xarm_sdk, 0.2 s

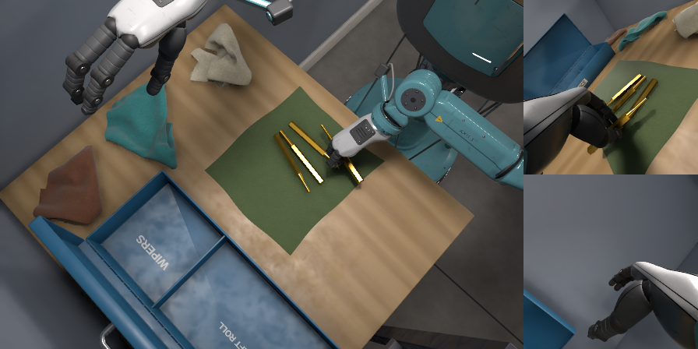R 761 -201 1338, 67 0 -74, 74 -1 67, 80, tips 15 -1 124, 21 94 125, 4 95 125. L 470 -28 899, -2 0 -100, -97 26 2, 11, tips 15 -36 124, 20 -61 125, 4 -62 125. Base. Camera 821 64 1773, -21 -20 -96, -70 72 1
right.set_servo_cartesian([761.0, -201.0, 1337.9, 138.1, -0.2, 89.6])
right.set_gripper_position(710)
right.move_thumb(15.0, -0.7, 124.4)
right.move_index(21.1, 94.5, 125.4)
right.move_middle(3.8, 94.5, 125.3)
left.set_servo_cartesian([470.3, -27.5, 899.4, 178.9, -0.2, -105.1])
left.set_gripper_position(95)
left.move_thumb(15.2, -35.8, 123.8)
left.move_index(20.3, -61.3, 125.1)
left.move_middle(3.8, -61.7, 125.0)
base.move(0.0, 0.0, 0.0)

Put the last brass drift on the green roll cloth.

right.set_servo_cartesian([760.8, -201.0, 1338.1, 138.1, -0.2, 89.6])
right.set_gripper_position(713)
right.move_thumb(15.1, -1.0, 124.4)
right.move_index(21.0, 93.9, 125.2)
right.move_middle(3.8, 94.8, 125.3)
left.set_servo_cartesian([456.8, -64.3, 897.8, 178.8, -0.1, -98.2])
left.set_gripper_position(0)
left.move_thumb(16.5, -50.8, 118.8)
left.move_index(20.0, -51.0, 121.7)
left.move_middle(4.1, -56.9, 122.8)
base.move(0.1, 0.0, 0.0)
